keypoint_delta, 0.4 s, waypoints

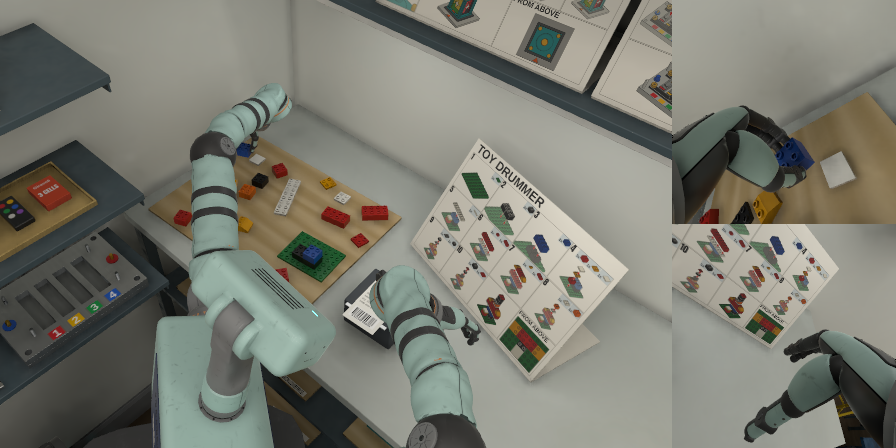R 195 954 620, 0 100 0, 98 0 22, 81, tips 13 -10 103, 18 89 104, 3 90 105. L -226 1075 1284, 1 100 1, 94 0 -34, 26, tips 13 -21 104, 17 -59 105, 3 -59 105. Base. Camera 1140, 1 73 69, 100 -1 0

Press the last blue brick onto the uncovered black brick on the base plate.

R500500501 L553493390488501517512501479t502479493i500515496m500508497 B500500500
